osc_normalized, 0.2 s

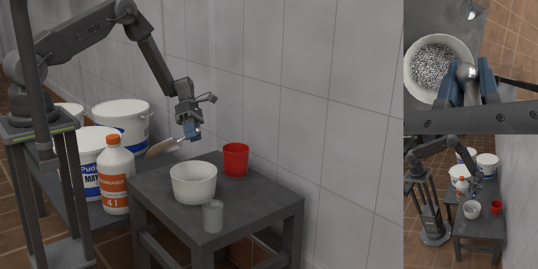R 449 -87 387, -26 -64 -73, -76 -33 56, 22. Camera -198 -1107 872, 52 77 -37, 83 -56 -3

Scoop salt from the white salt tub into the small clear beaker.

[-0.006, -0.084, 0.125, -0.196, -0.107, -0.049, 0.97]
